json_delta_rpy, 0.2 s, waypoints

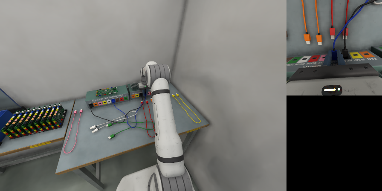R 705 -110 50, 0 0 -100, 3 100 0, 17. Base. Camera 6 125 644, 74 -23 -64, -30 -96 0

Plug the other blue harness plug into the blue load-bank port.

{"arm": {"position": {"x": -0.7, "y": 0.3, "z": -0.3}, "rotation": {"roll": 0.0, "pitch": 0.0, "yaw": -0.1}, "grip": 0.29}, "base": {"forward": -0.3, "left": 0.0, "turn_left": 0.0}}
